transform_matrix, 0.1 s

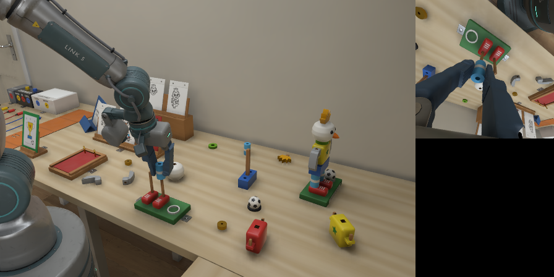R 370 57 883, 15 21 -97, -79 61 0, 22. Camera 258 -709 1329, 29 86 -43, 94 -33 -3
matrix: -0.587 -0.794 0.154 0.370 -0.767 0.607 0.206 0.057 -0.258 0.003 -0.966 0.883; gripper: 0.022

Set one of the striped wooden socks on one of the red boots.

matrix: -0.587 -0.794 0.155 0.370 -0.767 0.608 0.206 0.057 -0.258 0.002 -0.966 0.879; gripper: 0.014
